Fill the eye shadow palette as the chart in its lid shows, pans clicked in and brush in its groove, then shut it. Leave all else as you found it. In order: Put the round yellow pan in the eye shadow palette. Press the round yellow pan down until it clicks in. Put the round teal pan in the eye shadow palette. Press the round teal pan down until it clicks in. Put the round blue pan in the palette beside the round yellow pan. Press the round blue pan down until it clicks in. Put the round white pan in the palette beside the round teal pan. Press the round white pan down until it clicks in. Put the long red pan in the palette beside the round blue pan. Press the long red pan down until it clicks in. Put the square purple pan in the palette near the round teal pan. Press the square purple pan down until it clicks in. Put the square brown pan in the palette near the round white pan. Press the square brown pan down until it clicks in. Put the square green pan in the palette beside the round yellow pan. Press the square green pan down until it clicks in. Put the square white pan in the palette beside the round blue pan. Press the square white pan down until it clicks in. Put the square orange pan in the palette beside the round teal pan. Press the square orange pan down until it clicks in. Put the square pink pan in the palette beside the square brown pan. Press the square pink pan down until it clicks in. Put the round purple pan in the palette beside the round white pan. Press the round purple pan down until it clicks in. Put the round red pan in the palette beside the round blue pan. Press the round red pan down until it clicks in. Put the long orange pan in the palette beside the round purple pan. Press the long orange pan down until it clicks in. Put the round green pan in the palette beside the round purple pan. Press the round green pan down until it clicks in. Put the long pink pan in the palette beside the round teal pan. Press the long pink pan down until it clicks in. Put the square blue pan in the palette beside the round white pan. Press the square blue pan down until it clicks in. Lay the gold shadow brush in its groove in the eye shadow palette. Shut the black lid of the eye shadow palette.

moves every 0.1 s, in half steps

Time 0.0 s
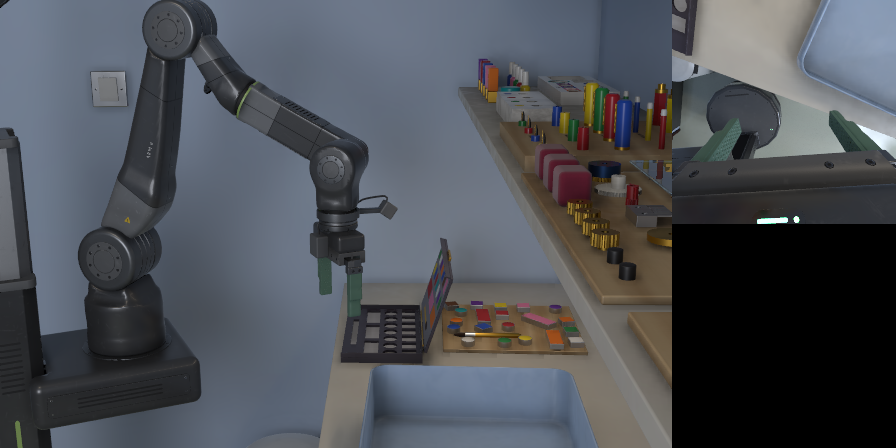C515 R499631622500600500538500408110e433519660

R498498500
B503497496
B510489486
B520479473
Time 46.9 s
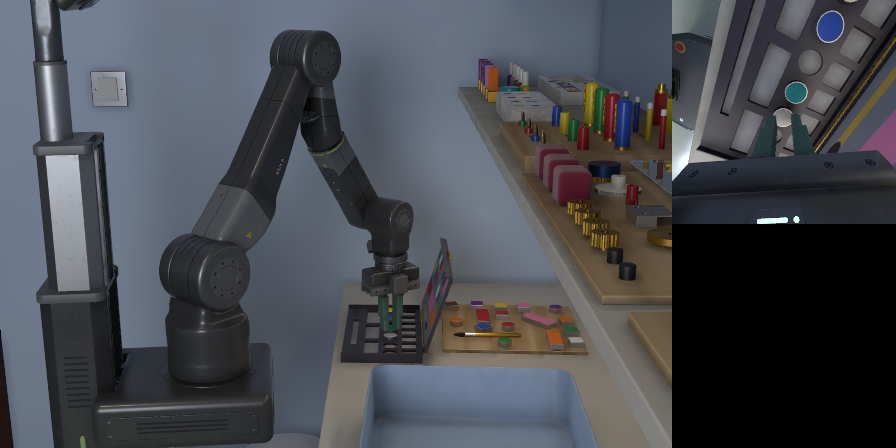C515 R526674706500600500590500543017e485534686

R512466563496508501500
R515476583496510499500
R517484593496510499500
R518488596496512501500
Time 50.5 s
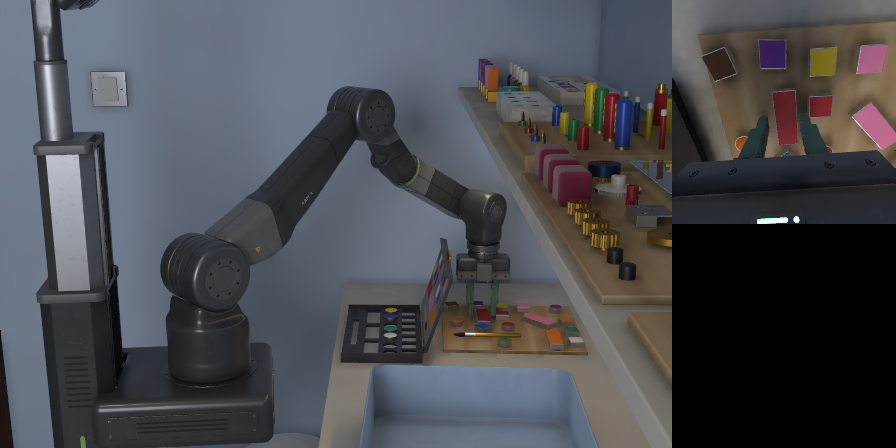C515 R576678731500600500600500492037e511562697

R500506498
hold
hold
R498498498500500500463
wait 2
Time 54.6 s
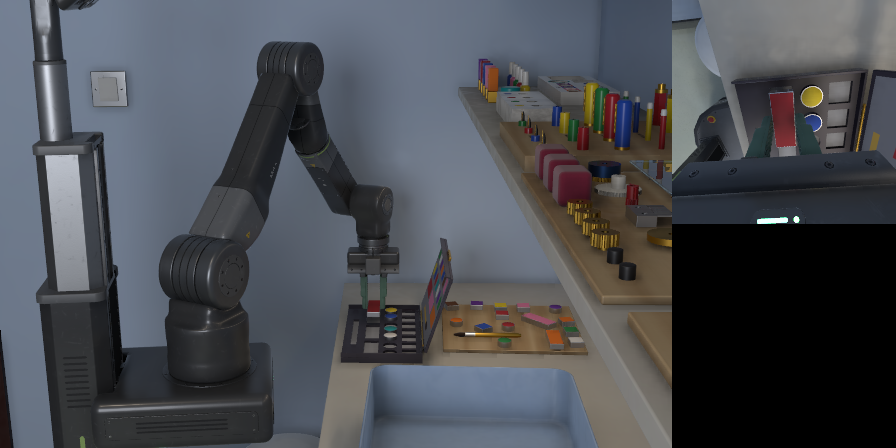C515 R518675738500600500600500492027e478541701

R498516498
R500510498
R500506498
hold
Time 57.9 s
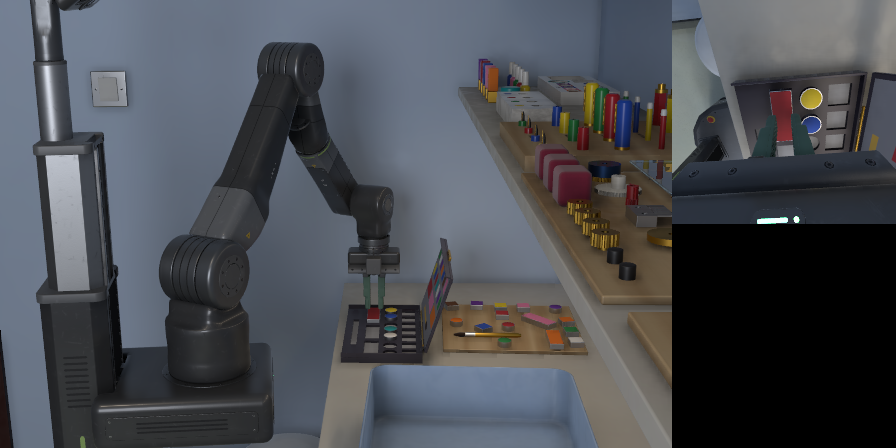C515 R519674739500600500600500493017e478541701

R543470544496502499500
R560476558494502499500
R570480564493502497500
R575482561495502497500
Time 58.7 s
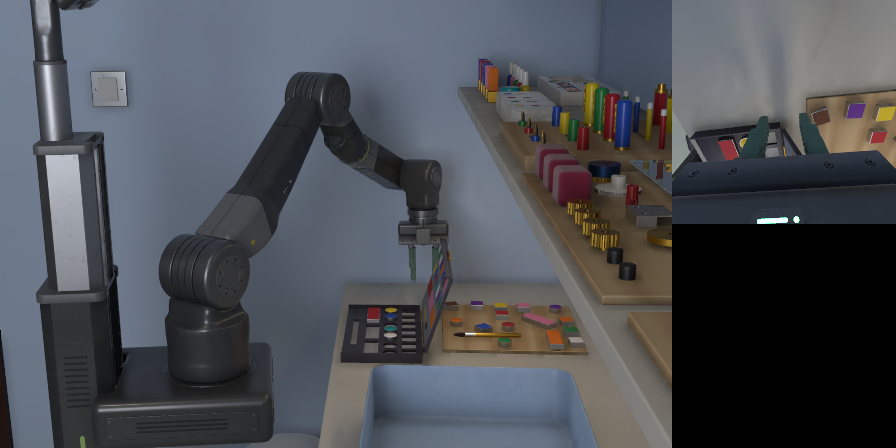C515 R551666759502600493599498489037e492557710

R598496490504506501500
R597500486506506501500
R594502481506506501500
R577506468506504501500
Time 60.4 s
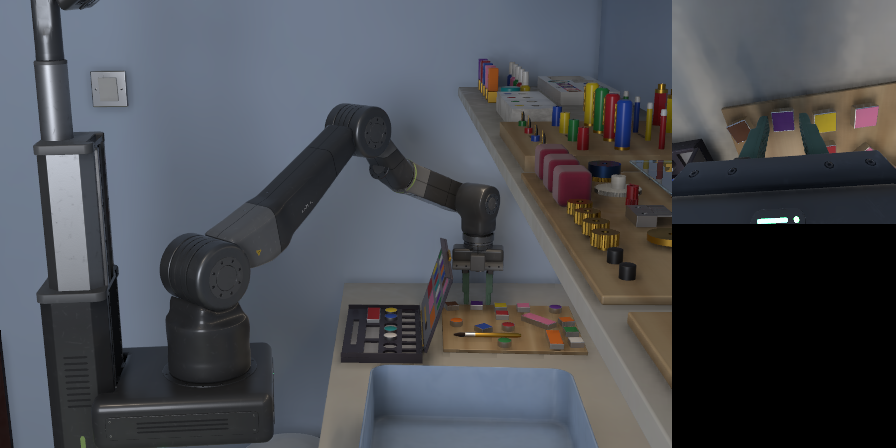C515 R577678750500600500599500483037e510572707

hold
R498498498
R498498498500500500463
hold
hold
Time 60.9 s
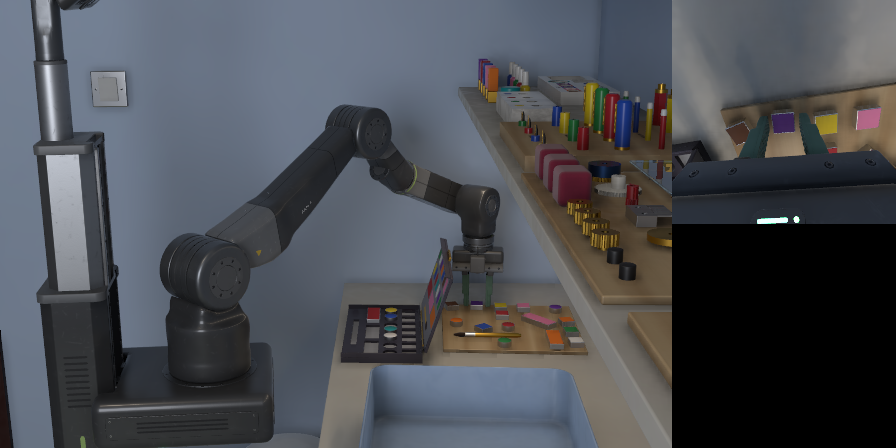C515 R577679750500600500599500483029e510572707

hold
hold
hold
R506474499
R513454503500504500500
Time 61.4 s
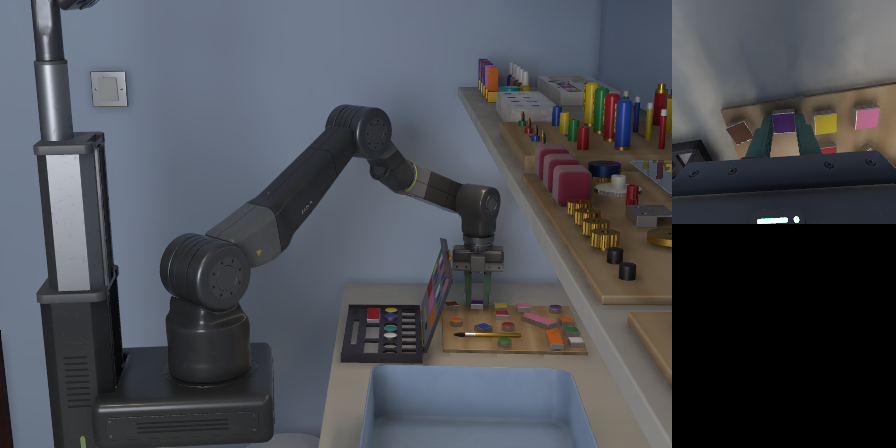C515 R577677751500600500599500483027e510572707

R503446512500514500500
R485448522498526500500
R457444526496538501500
R432444526496546499500
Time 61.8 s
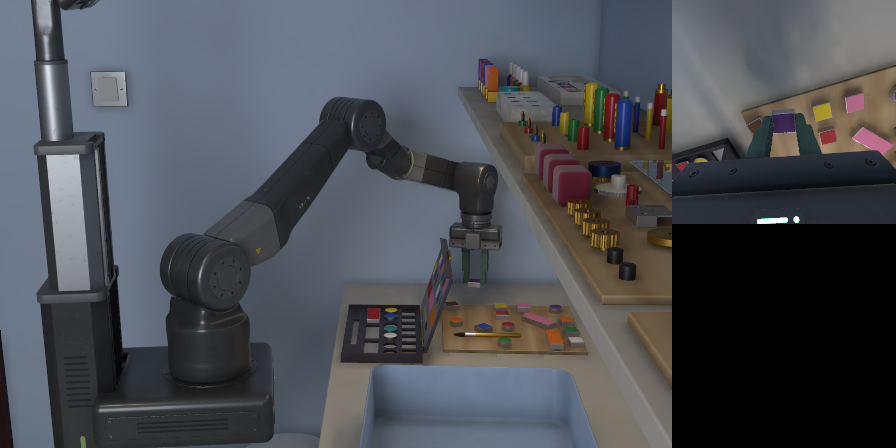C515 R574665755500600498594500465027e506567707

R417446521497548497500
R412450518498550498500
R412458510500552498500
R413470497500552498500
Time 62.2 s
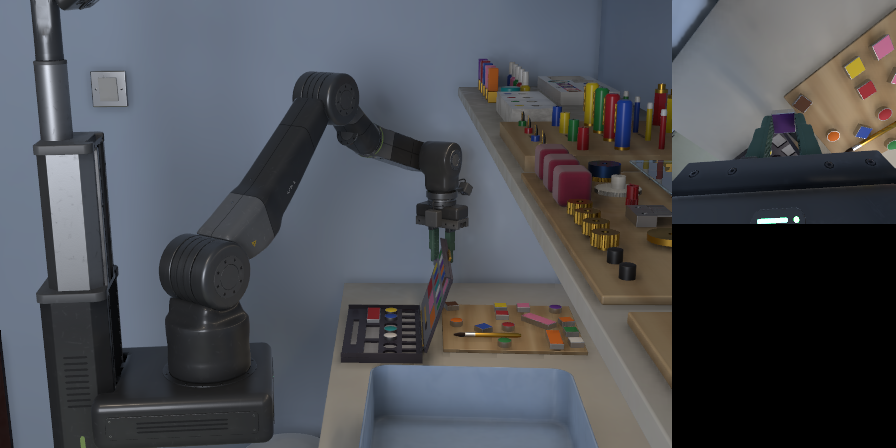C515 R556655759501600497573497432027e493554707

R422486473500550498500
R436504451502550500500
R453522431502552500500
R466534415502552500500
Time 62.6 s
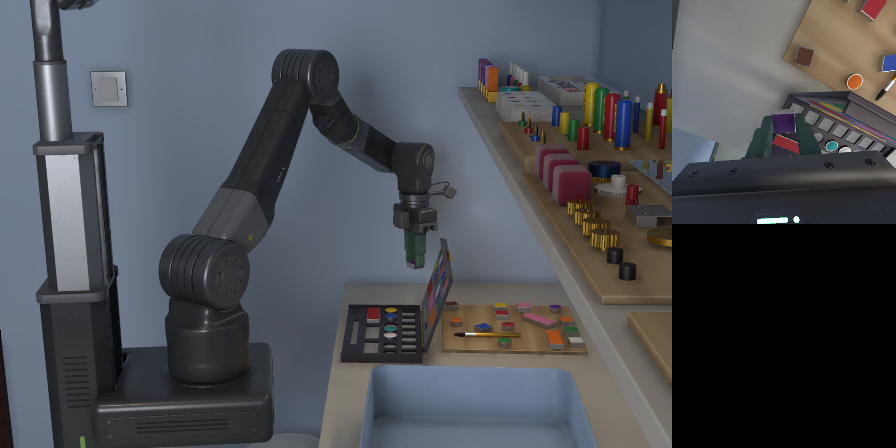C515 R541656750501600497541497409027e485544700

R475540409504550499500
R479542408504548499500
R484546413502546500500
R489550425502540500500
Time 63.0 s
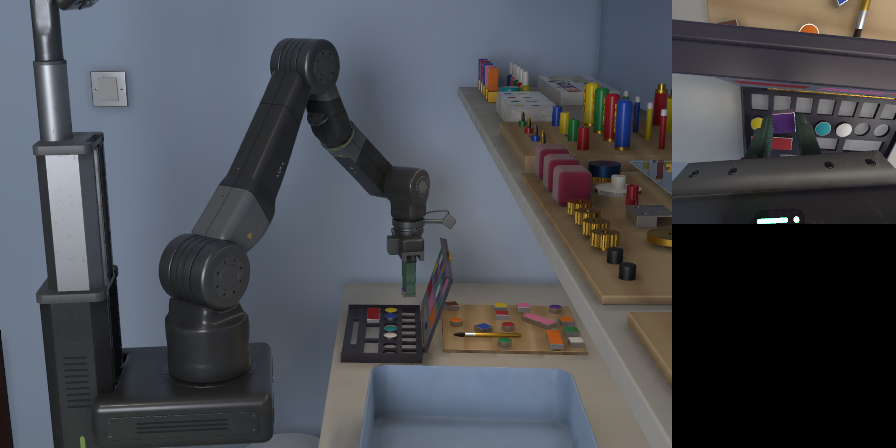C515 R537666730500600499505499400027e485539694

R495548450500526500500
R499542476500512500500
R500524492
hold
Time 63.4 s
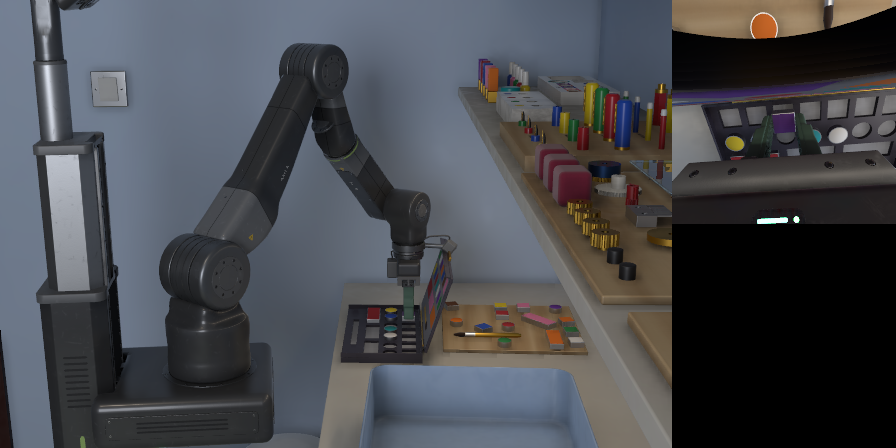C515 R536675723500600499492499400027e489541694

hold
R498506498
R498514498
R500514498
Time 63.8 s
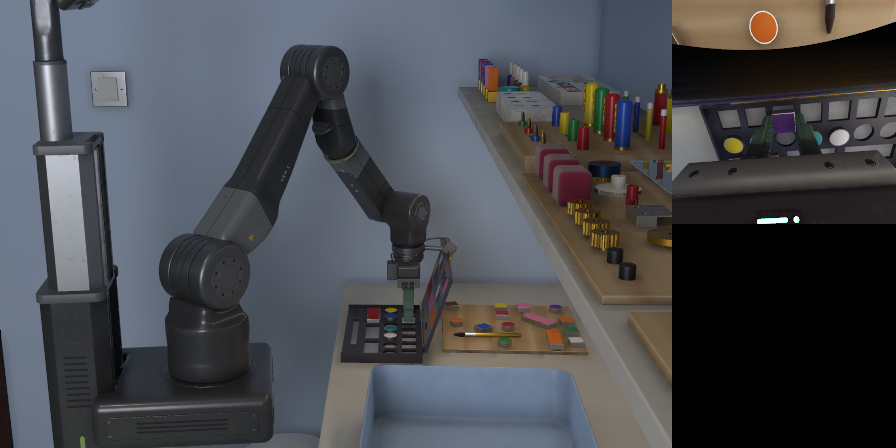C515 R536676723500600499492499400027e490542695

R500510500
R500508500
R498506498
R498504498
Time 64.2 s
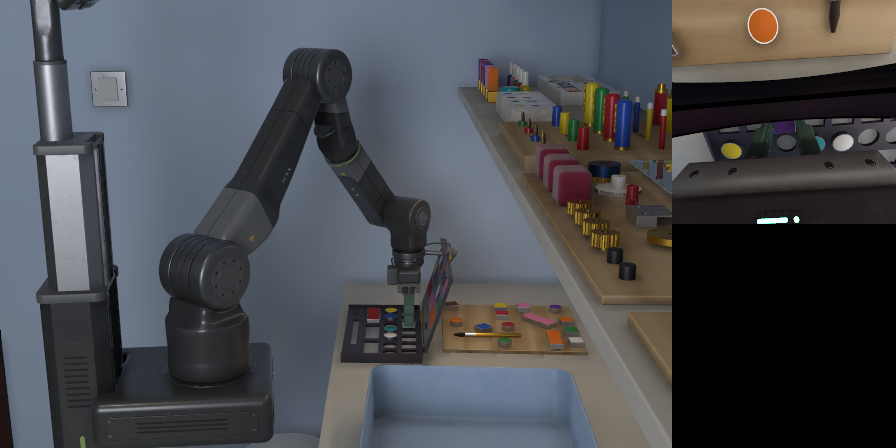C515 R536679723500600500492500400027e491544696

hold
R500498498
hold
R500498498500500500510
R498498498500500500504
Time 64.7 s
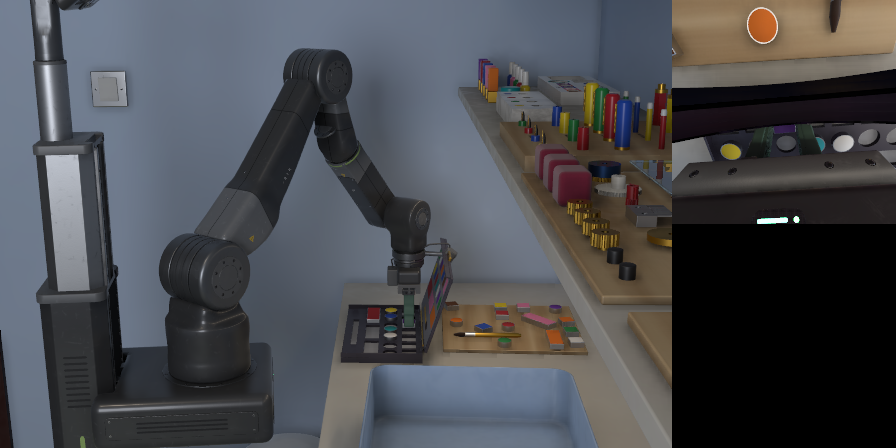C515 R536679723500600499493499400027e491544696

hold
hold
hold
hold
R500496498
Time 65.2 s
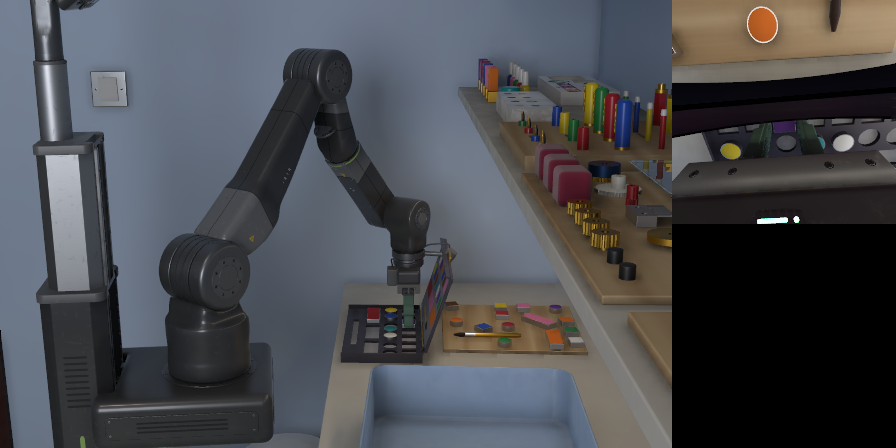C515 R536679723500600499493499400031e491544696

R500488498
R498482498
R498486498
hold
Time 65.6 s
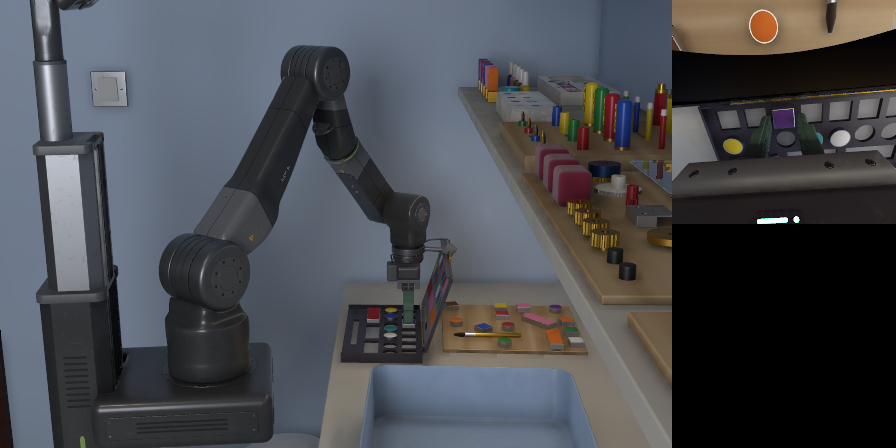C515 R536676723500600499493499400031e490543695

R500498498
R500498498502500500486
hold
R498498498500500500500
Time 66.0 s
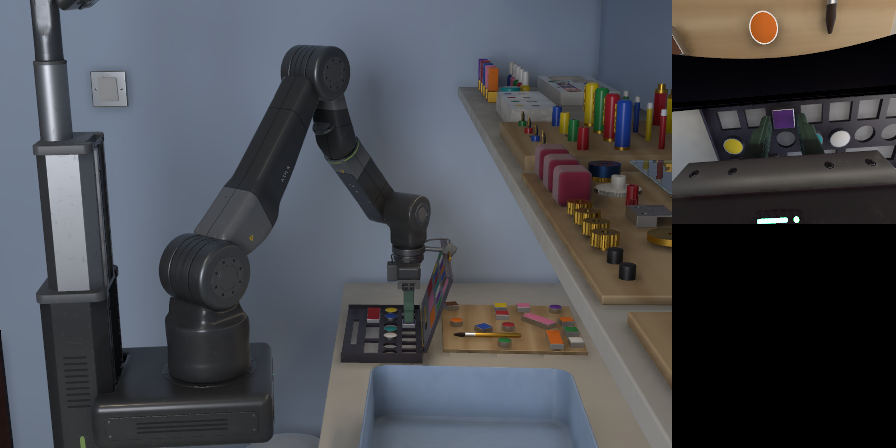C515 R536676723500600500493500400031e490542695

R498498498
hold
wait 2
R500504498
R500510498
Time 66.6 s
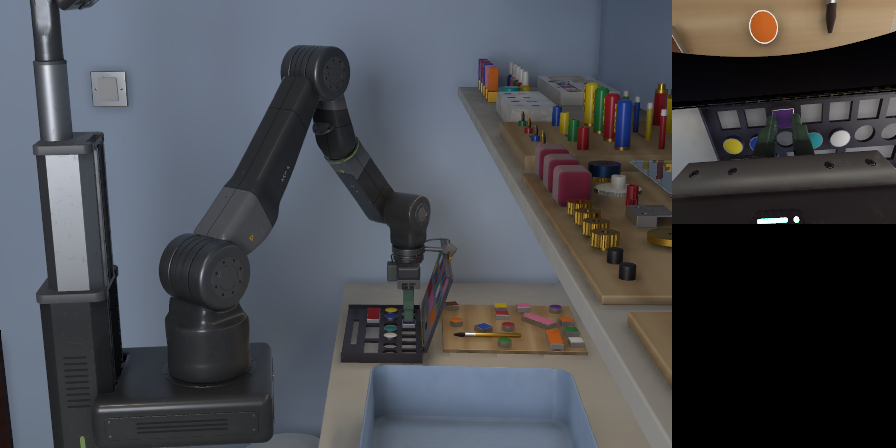C515 R536677723500600500493500400017e490543695

R500514498
R498514498
R498516498
R498520498
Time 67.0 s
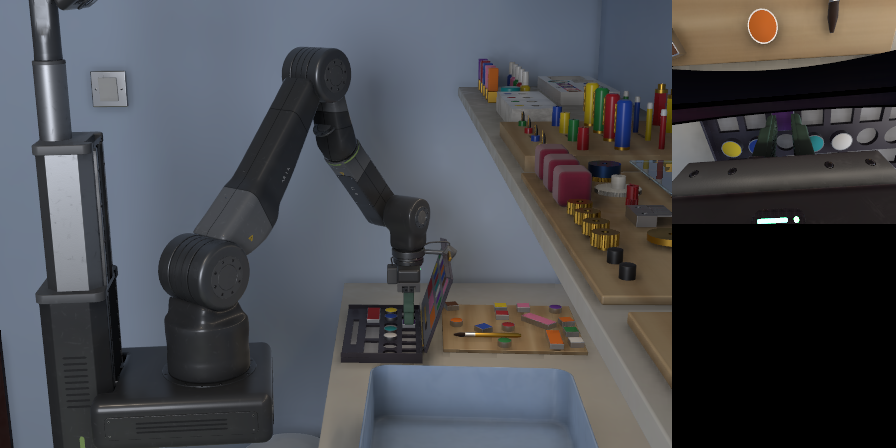C515 R536678723501600500493500400017e491543696

hold
R500520498
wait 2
R498506498
R498492498
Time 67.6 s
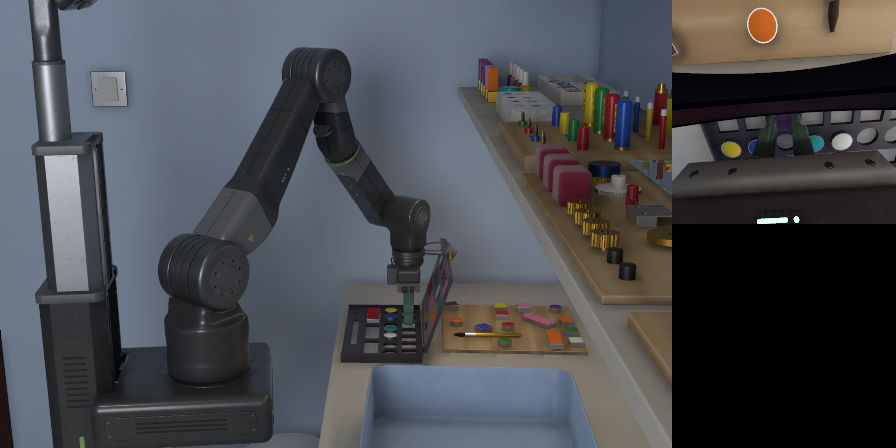C515 R536678723500600500493500400017e491544696

R498472500500502500500
R499454506500506498520
R502450528497518495500
R504452552492534492500
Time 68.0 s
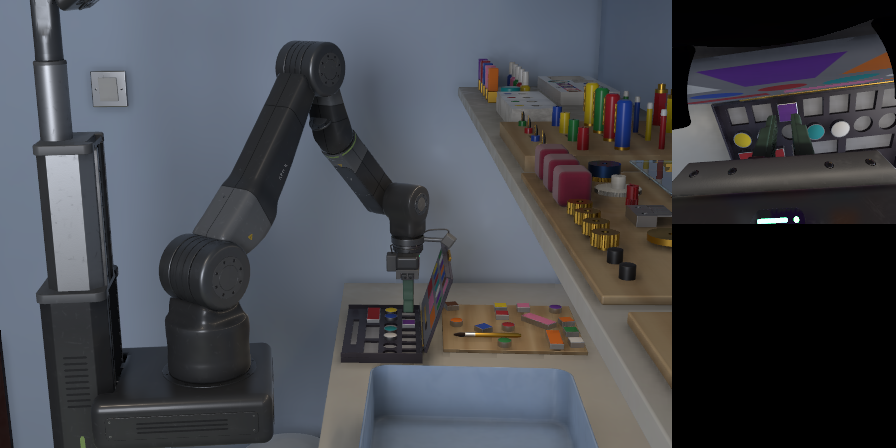C515 R537670726502600499486499401017e487540694

R504462573490546490500
R507472583489552488500
R515480583489554486500
R521484573489554486500
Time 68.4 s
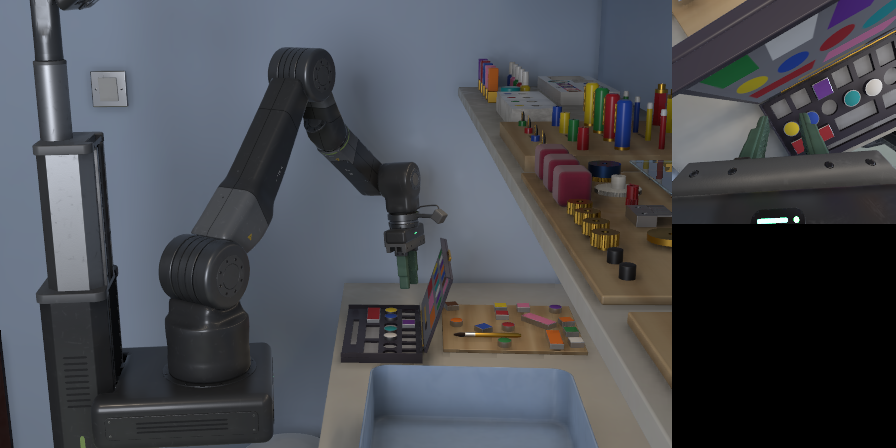C515 R539663744508599488450493414037e483545703

R535490562489554486500
R547496553489554486500
R554500541489554486500
R556502528489552486500
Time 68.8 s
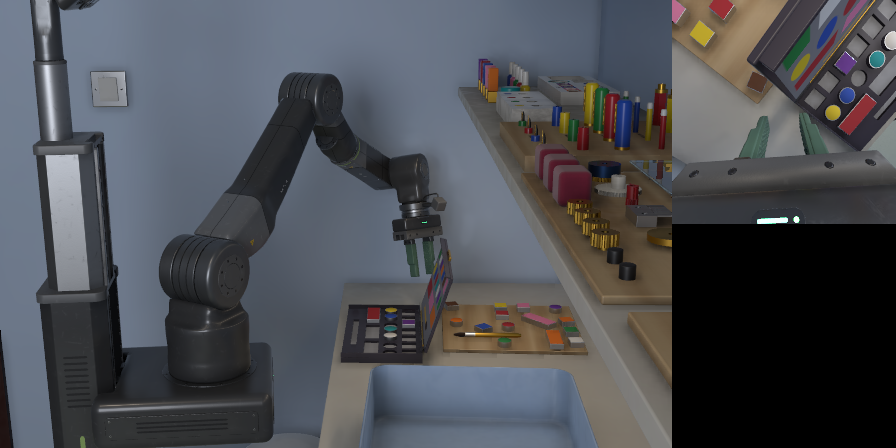C515 R549662756510596474419493442037e488559714

R559506509491550486500
R560510493491546488500
R548514477491540490500
R530518469494532491500
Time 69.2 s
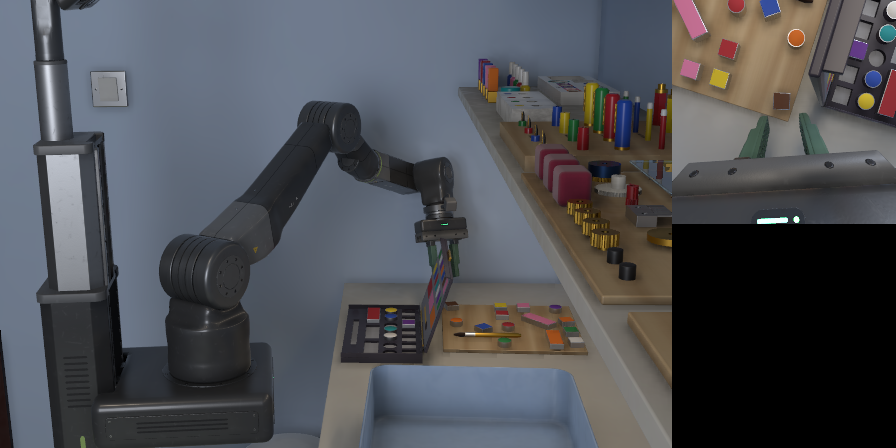C515 R561665756507593464403498475037e496572718

R513526475497520495500
R503530485
R497522495
hold
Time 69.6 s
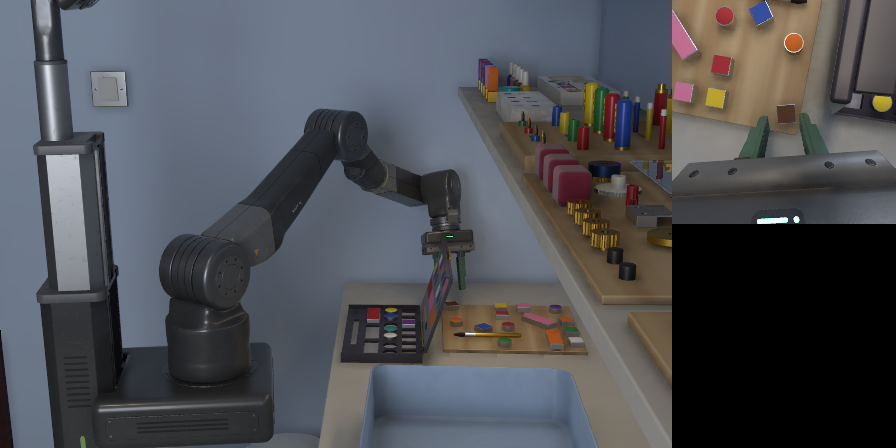C515 R563671752506592461401500484037e499576718

R498498498500500500500
hold
R497500497
R497512497
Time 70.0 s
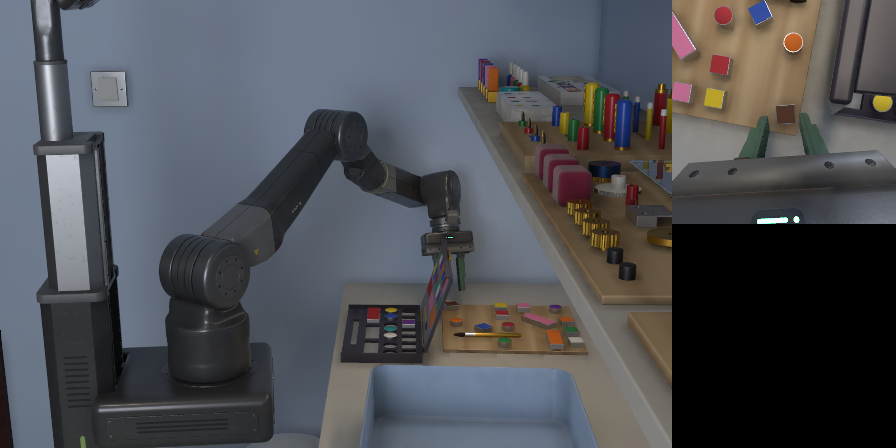C515 R563671752506592461401500484037e499576718

R497526495500500498500
R496528493
R496522493
R499514494
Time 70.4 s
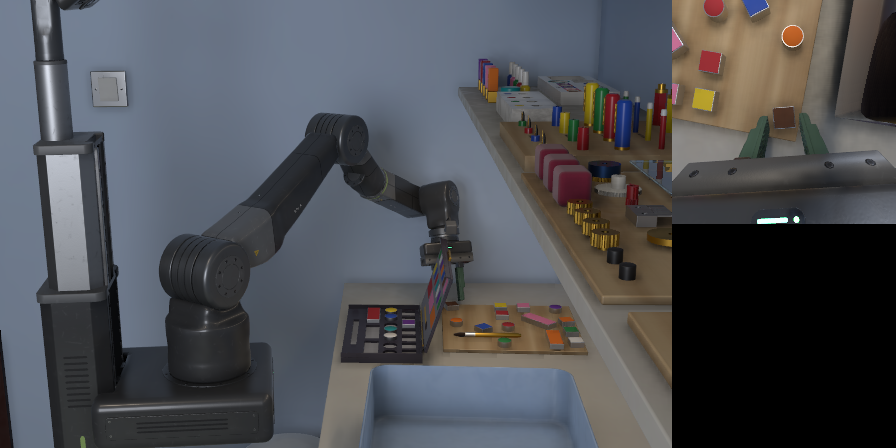C515 R562677751506592461401500484037e499578719

R499508496
hold
R498498498
R498496498500500500463
hold
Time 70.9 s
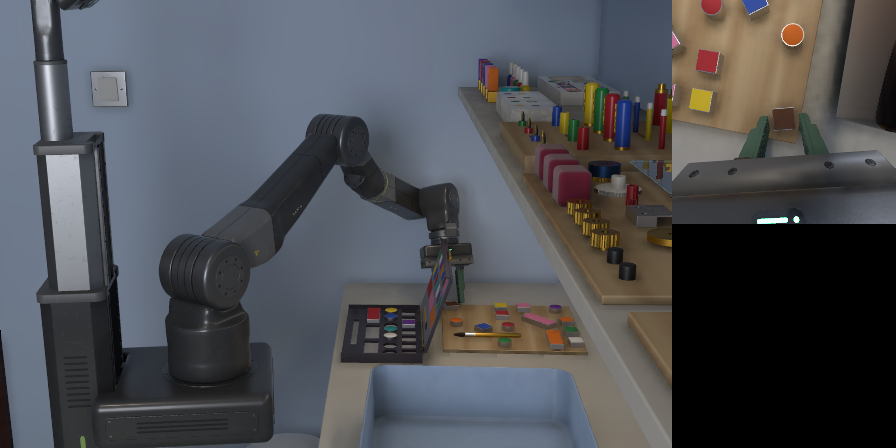C515 R562678751506592461401500484037e500578719

hold
hold
hold
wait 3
R495476507500498500500
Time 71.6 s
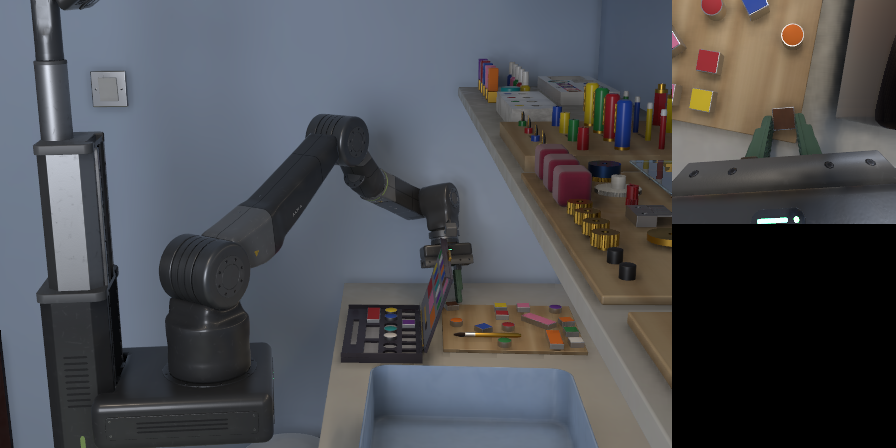C515 R562677751506592461401500484027e500578719

R488454519500496500500
R468448530500486500500
R448454534500474498500
R435466523500468498500
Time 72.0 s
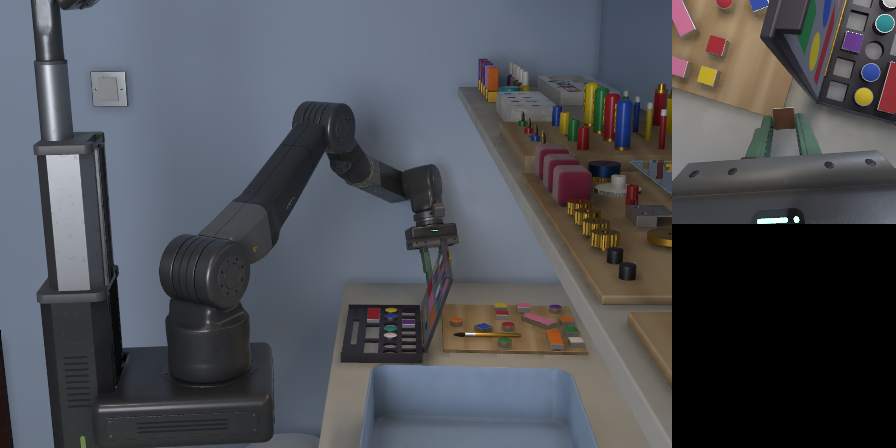C515 R554667758513592462405501470027e493572720

R436478506500468498500
R440486487500468500500
R444490472500468500500
R453496457500468500500
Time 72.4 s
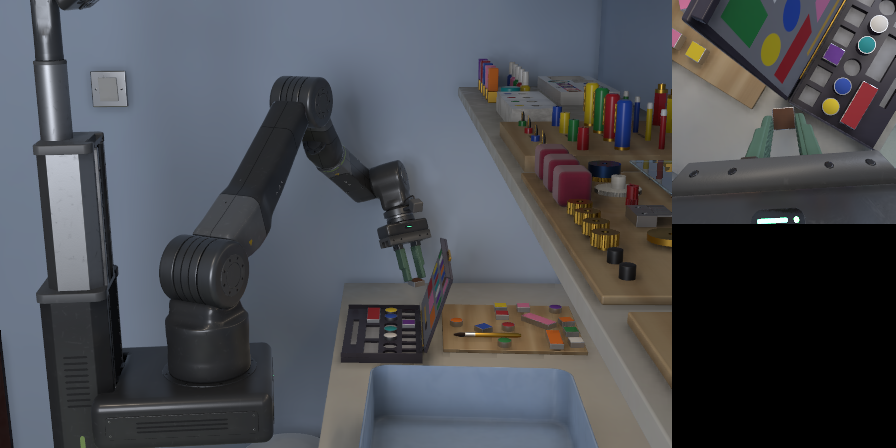C515 R541665755522591466415501447027e482559717

R465500446500468500500
R477504434500466498500
R483506424500464498500
R488508419500464500500
